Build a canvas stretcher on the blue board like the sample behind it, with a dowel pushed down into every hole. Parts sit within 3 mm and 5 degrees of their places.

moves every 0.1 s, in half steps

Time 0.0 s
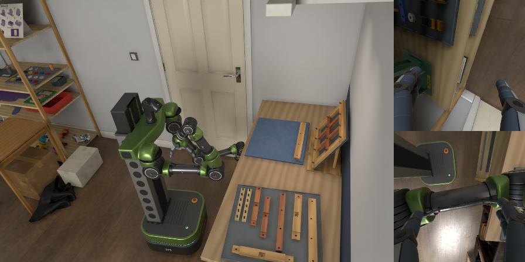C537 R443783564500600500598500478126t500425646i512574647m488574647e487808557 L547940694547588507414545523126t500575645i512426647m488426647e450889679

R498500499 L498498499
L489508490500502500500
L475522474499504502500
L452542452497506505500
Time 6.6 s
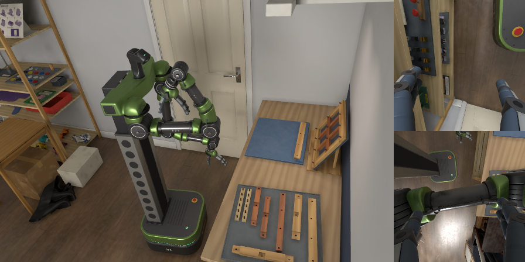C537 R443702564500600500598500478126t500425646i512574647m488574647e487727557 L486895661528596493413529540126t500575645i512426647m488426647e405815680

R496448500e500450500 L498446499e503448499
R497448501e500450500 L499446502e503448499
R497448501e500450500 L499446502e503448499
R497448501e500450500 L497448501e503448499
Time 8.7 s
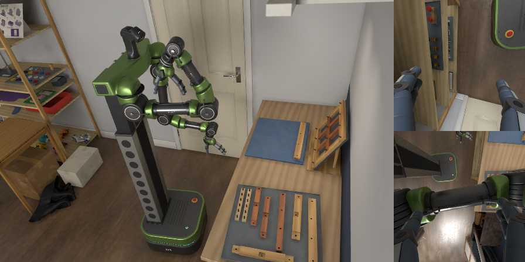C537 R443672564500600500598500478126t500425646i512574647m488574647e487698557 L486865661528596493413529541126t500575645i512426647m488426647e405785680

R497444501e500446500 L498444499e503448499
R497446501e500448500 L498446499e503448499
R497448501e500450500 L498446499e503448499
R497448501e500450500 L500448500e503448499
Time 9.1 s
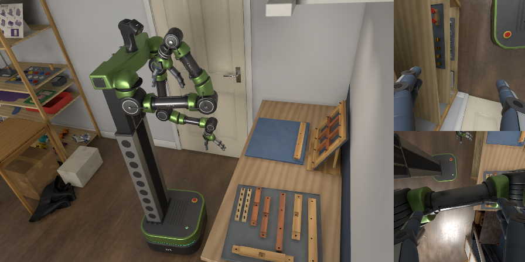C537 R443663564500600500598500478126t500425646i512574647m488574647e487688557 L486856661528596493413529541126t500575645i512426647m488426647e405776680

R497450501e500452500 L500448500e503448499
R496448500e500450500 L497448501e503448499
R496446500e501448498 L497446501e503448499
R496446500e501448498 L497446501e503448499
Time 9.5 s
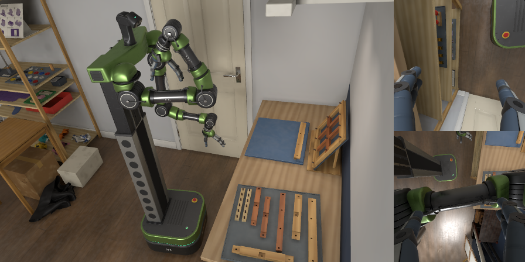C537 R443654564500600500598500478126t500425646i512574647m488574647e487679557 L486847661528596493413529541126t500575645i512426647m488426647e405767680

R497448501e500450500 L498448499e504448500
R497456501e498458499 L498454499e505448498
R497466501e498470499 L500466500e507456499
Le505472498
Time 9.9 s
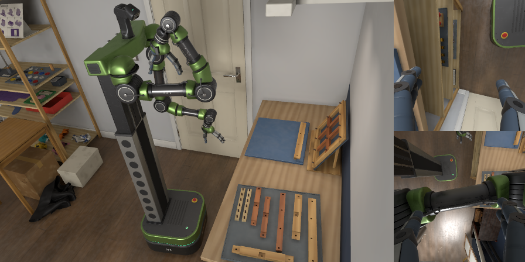C537 R443646564500600500598500478126t500425646i512574647m488574647e487671557 L486839661528596493413529541126t500575645i512426647m488426647e405758680

hold
hold
hold
R485494508505498512500 L494498499
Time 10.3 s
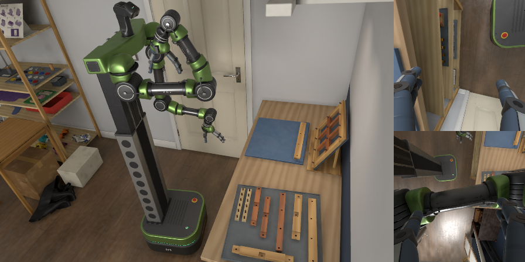C537 R443645564500600500598500478126t500425646i512574647m488574647e487671557 L486838661528596493413529541126t500575645i512426647m488426647e405757680

R470488516513496524500 L491498500
R455480527523494540500 L487500498
R447470534531494551500 L487502498501502503500
R448456539538494559500 L485504499
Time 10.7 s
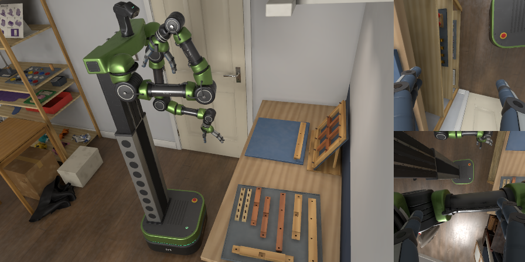C537 R435641569476596513595526484126t500425646i512574647m488574647e486675556 L485838661528596493413528541126t500575645i512426647m488426647e404757680

R451446541541496562500 L483504498
R460434541543500561500 L480502499
R471426541543502561500 L480502499
R483418539546506560500 L479504498499502502500
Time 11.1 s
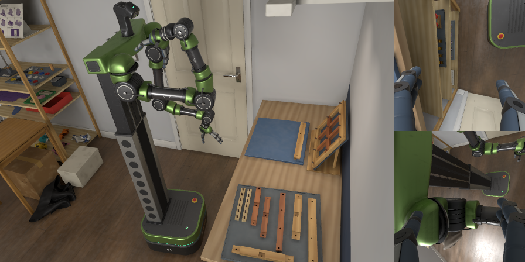C537 R428630577444575535579561496126t500425646i512574647m488574647e485683555 L482839661527596493413527541126t500575645i512426647m488426647e403756681

R498414537547508559500 L477504497
R511410532548510557500 L476506499501502503500
R526408528548512557500 L474506498501502503500
R540406522548516557500 L471506499
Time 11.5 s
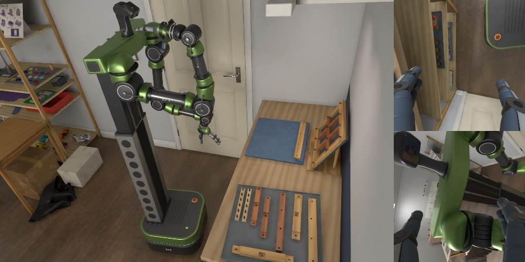C537 R430613583426539556554583513126t500425646i512574647m488574647e482691554 L478840660525596493413526543126t500575645i512426647m488426647e400756682

R554406518546520556500 L470506498499502502500
R568410511546524556500 L470506498499502502500
R581414504544524555500 L469506500501504503500
R595422498544528555500 L467506499
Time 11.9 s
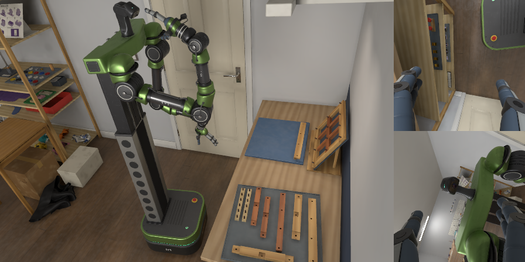C537 R443596585429496571527591532126t500425646i512574647m488574647e479699553 L472842660524597492414525544126t500575645i512426647m488426647e397755683

R606428492542530554500 L467504499501502503500
R617440484542532556500 L469504500498502504500
R625448477540534555500 L468506502500502504500
R633462470538536554500 L467506504
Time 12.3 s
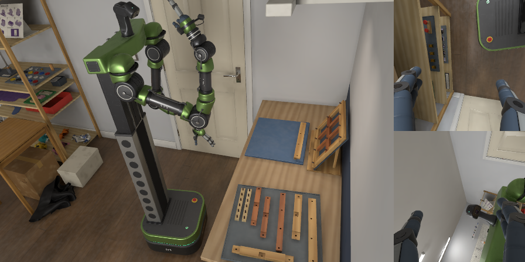C537 R465585582451458577505586551126t500425646i512574647m488574647e475707552 L467843660522597492414523545126t500575645i512426647m488426647e394754685

R640472464535538555500 L468506502501502503500
R643488459533538554500 L465504503501504503500
R644500452532538553500 L465504503
R642516447530538553500 L467504504501504503500
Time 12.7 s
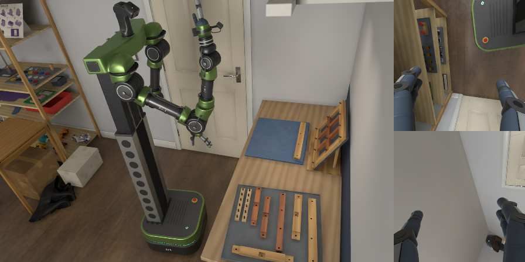C537 R491582575487432572493573567126t500425646i512574647m488574647e471714552 L461844661520598492414521547126t500575645i512426647m488426647e391753687

R639528444527538553500 L469504505
R634540441524538552500 L469504505501502503500
R628550438522536551500 L467504504501502503500
R622564437519536552500 L467504504500502504500
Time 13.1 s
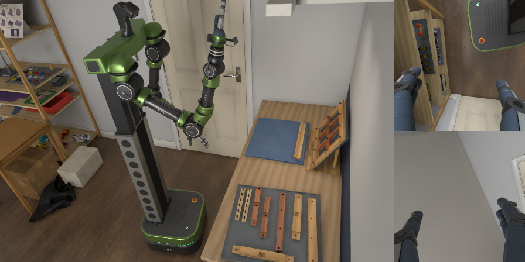C537 R516589564524424561488560579126t500425646i512574647m488574647e467720552 L456845661518598493415520548126t500575645i512426647m488426647e389752689

R617574435519534552500 L466504506
R610584434517534551500 L468502506501502503500
R598584437514532549500 L470502507501502503500
R564560456510522534500 L478502505
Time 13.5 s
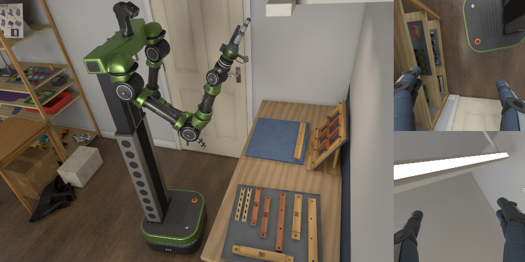C537 R536604552557431545489548587126t500425646i512574647m488574647e462726552 L451845662516598493415518549126t500575645i512426647m488426647e386751691

R528532478505512518500
hold
hold
hold
hold
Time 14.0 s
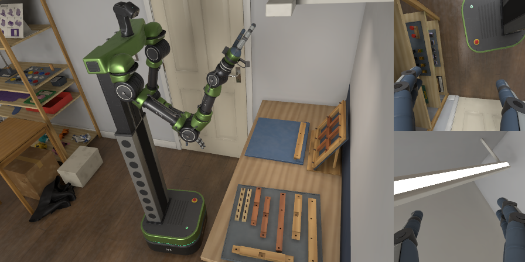C537 R539606550562433542490546588126t500425646i512574647m488574647e461727552 L450845662516598493415517549126t500575645i512426647m488426647e385751692

hold
R495496502
R493494501 L497500501
hold
R495496502
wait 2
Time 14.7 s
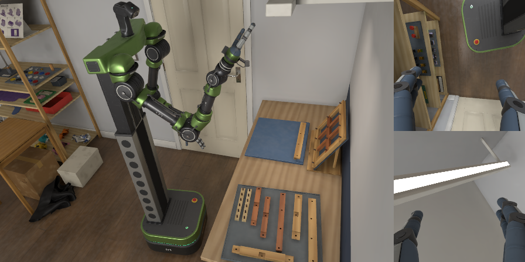C537 R538606550561433542490546588126t500425646i512574647m488574647e461727552 L450846663516598493415518549126t500575645i512426647m488426647e385751692

hold
R525536477505510518500 L487500503500502500500
R553576455508520533500 L478500505
R569610436511528546500 L468502506501504503500
R568620433511530550500 L467502508
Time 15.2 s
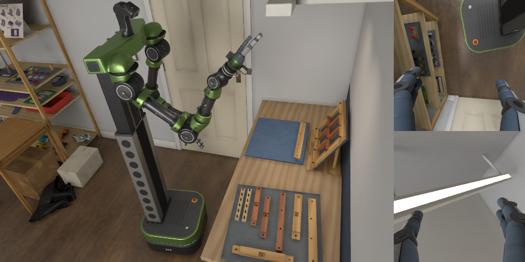C537 R546616544574442534491541591126t500425646i512574647m488574647e459729552 L447846663516599493415517550126t500575645i512426647m488426647e384750694

R559628433510530552500 L467502508501502503500
R551632436510528552500 L469500509501502503500
R542638438510526552500 L468500511501502503500
R532640440510526552500 L468502511501502503500
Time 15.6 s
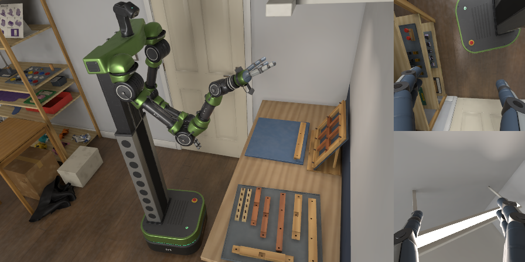C537 R557640532593467516495533594126t500425646i512574647m488574647e454734553 L441846665514599493416515552126t500575645i512426647m488426647e381748696

R521642443510524552500 L468502511501502503500
R511644445508524553500 L468500511501502503500
R501646449508522553500 L468500511501502503500
R492646452508522553500 L468500511501504503500
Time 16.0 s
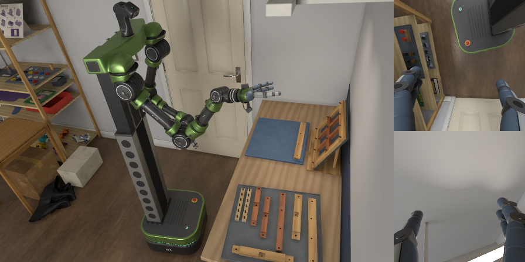C537 R560666522600497501500528596126t500425646i512574647m488574647e449738553 L436846667512599494416514553126t500575645i512426647m488426647e379747699

R482648455509522554500 L468500511501504503500
R473648460509520554500 L469500514501502503500
R464648464509520554500 L471498513501502503500
R456646467509518554500 L471498513501502503500
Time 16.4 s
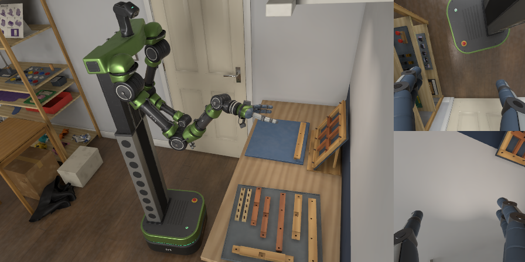C537 R557693514595528490504523597126t500425646i512574647m488574647e444741554 L431846669510599494417512554126t500575645i512426647m488426647e377745702

R447644472511518554500 L471498513501502503500
R437640478511516554500 L471500513501502503500
R428638483511516554500 L474498512501502503500
R419634487513516555500 L476498513501502503500
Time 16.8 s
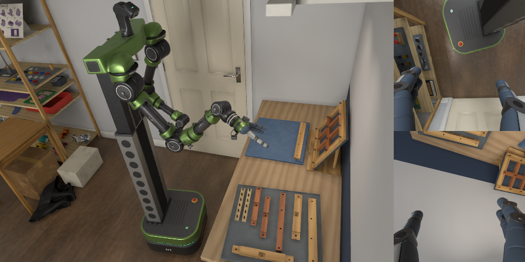C537 R547719509580558484507518598126t500425646i512574647m488574647e439745555 L426846671509599495417510556126t500575645i512426647m488426647e375743704

R412630493513516555500 L479498512501502503500
R405626498515514556500 L479498510
R398620503517514557500 L482498509502502501500
R393614510517514557500 L482498509
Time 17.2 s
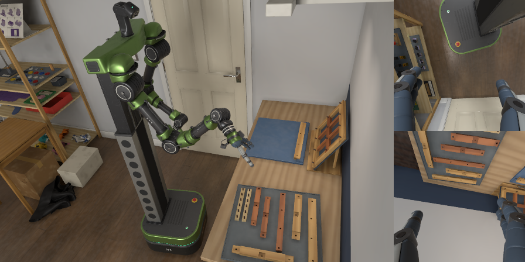C537 R530742508555582484511512599126t500425646i512574647m488574647e433748556 L423846673507600495418509556126t500575645i512426647m488426647e374742706

R387606516519514556500 L485500508
R382600522519512556500 L486500506501500503500
R379588528522512555500 L488498505
R382578531521510553500 L488498505
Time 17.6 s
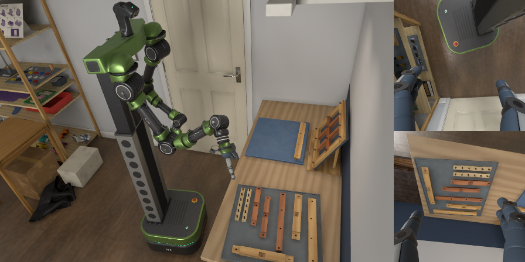C537 R510761512523597491516506599126t500425646i512574647m488574647e428751558 L421846674506600496418507557126t500575645i512426647m488426647e373741708

R401560529518510545500 L490498506500502500500
R424542523515508534500 L491498505
R454522516508504520500
R477508506505502509500
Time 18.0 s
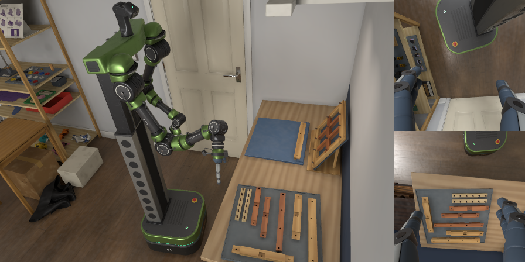C537 R495770516502600499520500598126t500425646i512574647m488574647e424752559 L419846675506600496418507557126t500575645i512426647m488426647e373740709

hold
R498498499
hold
hold
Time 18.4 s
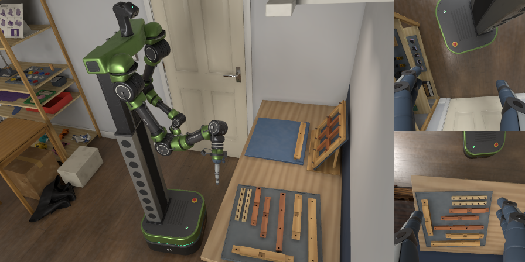C537 R494770516500600500520500598126t500425646i512574647m488574647e424752559 L419846675506600496418507557126t500575645i512426647m488426647e373740709

hold
R500500500
hold
R501500498
hold
R498500499
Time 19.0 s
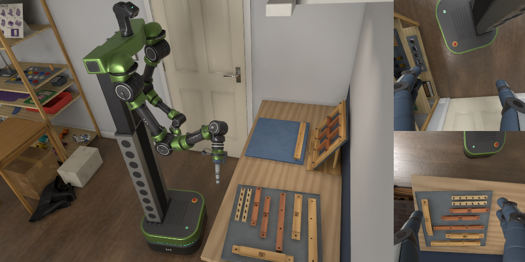C537 R495770516500600500520500598126t500425646i512574647m488574647e424752558 L419846675506600496418507557126t500575645i512426647m488426647e373740709

hold
hold
R506504478t500508500i500492500m500492500
R516508454500502500500t500512500i500488500m500488500
R527516422500504500500t500511500i500489500m500489500
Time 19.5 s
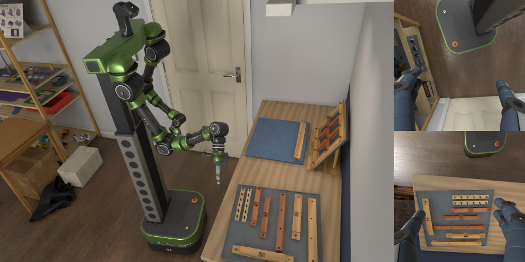C537 R496771513500600500520500598116t500432646i512566647m488566647e425751557 L419846675506600496418507557126t500575645i512426647m488426647e373740709

R536520404500504500500t500510499i500490499m500490499
R540524391500504500500t500511500i500489500m500489500
R540524386498504499500t500511500i500489500m500489500
R540524386498504499500t500512500i500488500m500488500
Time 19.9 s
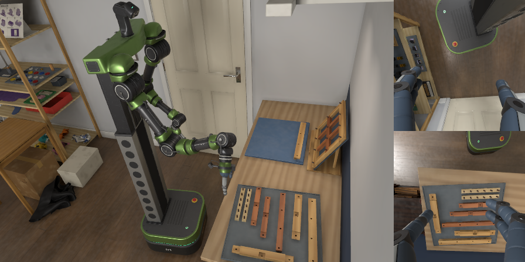C537 R503775495499600501523500597089t500446646i512553647m488553647e433746549 L419846675506600496418507557126t500575645i512426647m488426647e373740709

R539524388498504499500t500511500i500489500m500489500
R539522388498506499500t500511500i500489500m500489500
R539522388t500511500i500488500m500488500
R541522389498504499500t500503500i500498500m500498500
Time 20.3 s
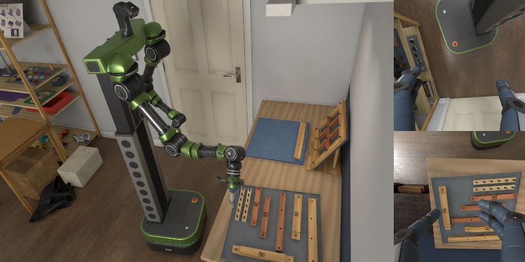C537 R510780475499600500526500597062t500460646i512539647m488539647e442738538 L419846675506600496418507557126t500575645i512426647m488426647e373740709

R539522392498504499500t500505499i500496499m500496499
R533518409498504499500t500504500i500496500m500496500
R525512432t500505500i500495500m500495500
R514506462499502497500t500504500i500497500m500497500
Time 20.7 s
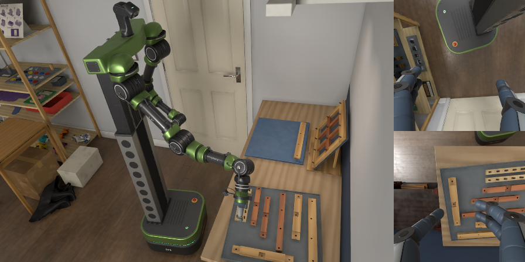C537 R516783458499600500528500596052t500465646i512534647m488534647e452724526 L419845674506600496418507557126t500575645i512426647m488426647e373740709

Rt500510498i500492499m500492499
Rt500503500i500497500m500497500
R497496501498500499500t500498500i500501500m500501500
Ri500503501m500503501
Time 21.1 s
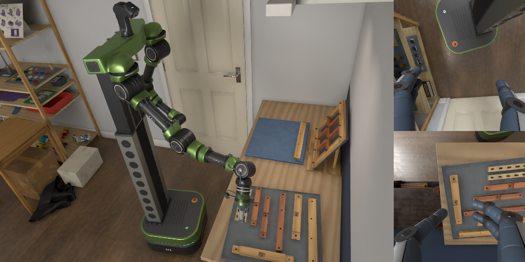C537 R517784456500600500528500596043t500470645i512530646m488530646e453722525 L419845675506600496418507557126t500575645i512426647m488426647e373740709

Ri500502500m500502500
R496498500 B500499501
R489498499500502500500 B500499503
R484498497 B501498506
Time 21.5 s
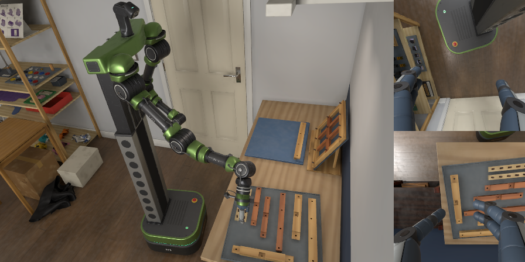C537 R517784456500600500528500596048t500467645i512532646m488532646e453723525 L419846674506600496418507557126t500575645i512426647m488426647e373740709

R476498495500504500500 B502496508
R470500494500504500500 B502495510
R465500490500506500500 B502494512
R459500489500506500500 B502493514
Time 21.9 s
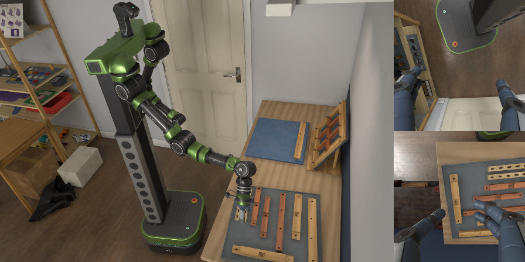C537 R518784457500600500528500596048t500467645i512532646m488532646e453726525 L418846673506600496417507555126t500575645i512426647m488426647e371740706

R453498488500508500500 B502492516
R447498485500508500500 B502492518
R441498484500510500500 B503491519
R439496483500510500500 B503490520
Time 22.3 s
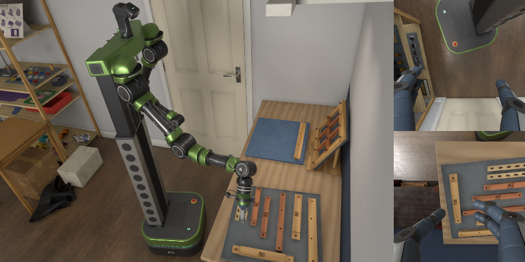C537 R518784457500600500527500596048t500467645i512532646m488532646e453730525 L416845671506600496414507550126t500575645i512426647m488426647e367740702

R435498482500510500500 B504490521
R434498481500510500500 B504489523
R429498481500512500500 B504489524
R427500480500512500500 B503489524
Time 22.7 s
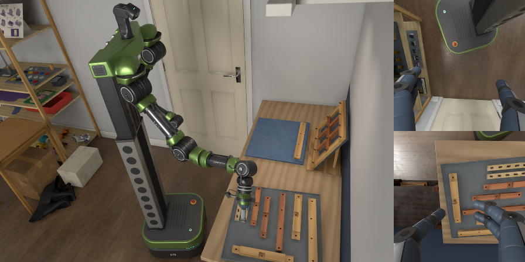C537 R519784457500600500527500596048t500467645i512532646m488532646e453735524 L414845668507600497411507545126t500575645i512426647m488426647e362740696

R426498479499512502500 B504489524
R425498481499512502500 B504488524
R427498482499512502500 B504488524
R430498479500512500500 B504489524
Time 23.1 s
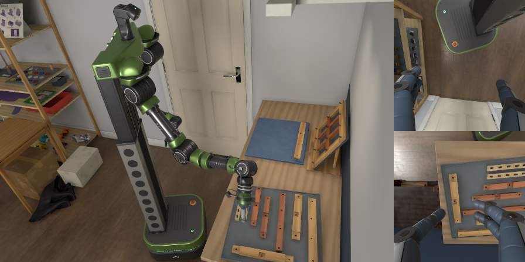C537 R519784458500600500528500596048t500467645i512532646m488532646e454740524 L411845665507600497408507538126t500575645i512426647m488426647e358740689

R430498479500510500500 B504489524
R431498482500510500500 B503489523
R433498483500510500500 B503490521
R435498483500510500500 B503491520
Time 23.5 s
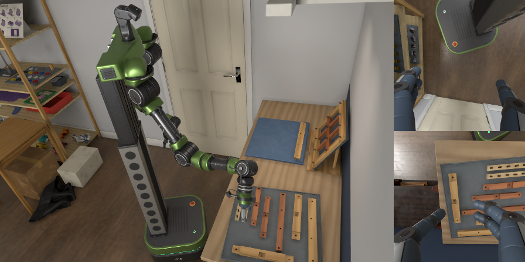C537 R519784458500600500527500596048t500467645i512532646m488532646e455744525 L409845662507600498405507532126t500575645i512426647m488426647e355740682

R441496484500510500500 B503491519
R446498487500508500500 B503491518
R453498486500508500500 B503492516
R457500488499506502500 B502494514
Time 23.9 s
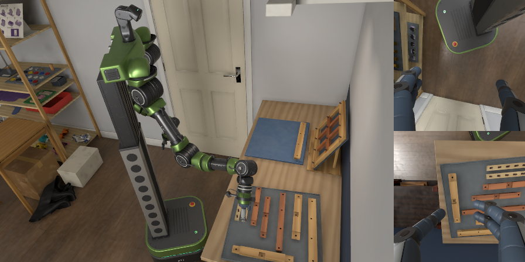C537 R519784458500600500527500596048t500467645i512532646m488532646e455746525 L408845659507600498404507527126t500575645i512426647m488426647e352740676

R462498490499506502500 B502495511
R468496493 B501495509
R473496496500504500500 B501496507
R481498497 B501498506
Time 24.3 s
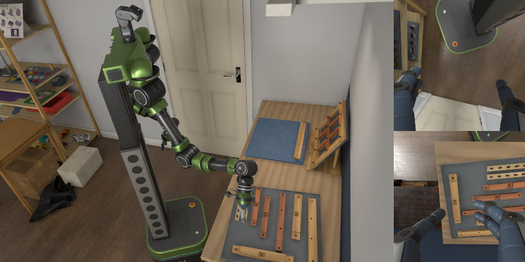C537 R519784458499600500527500596048t500467645i512532646m488532646e455747525 L407845658507600498403507524126t500575645i512426647m488426647e351740673

R487498498
hold
hold
hold
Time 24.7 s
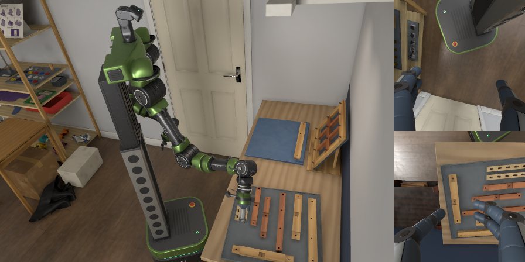C537 R518784458499600500527500596048t500467645i512532646m488532646e455748525 L407845658507600498403507523126t500575645i512426647m488426647e351740673

hold
R507518490
R518540478
R529564463
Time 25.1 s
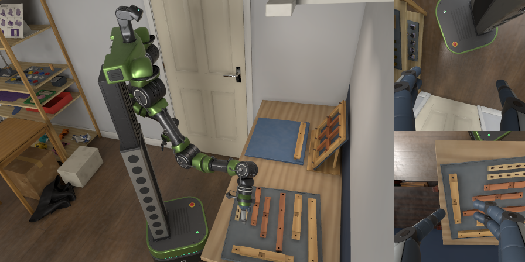C537 R520786456499600500527500596048t500467645i512532646m488532646e456747524 L407845658507600498403507523126t500575645i512426647m488426647e351740673

R535578455501502498500
R534574459
R526558466499502497500
R513534482
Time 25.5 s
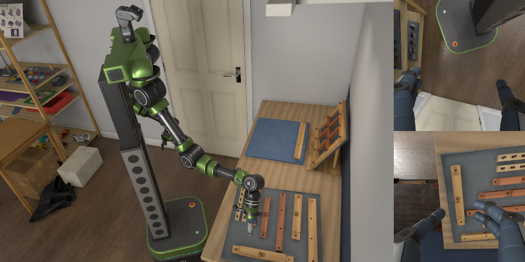C537 R526799449500600501528499596048t500467645i512532646m488532646e462743519 L407845658507600498403507523126t500575645i512426647m488426647e351740673

hold
hold
R499496502
hold
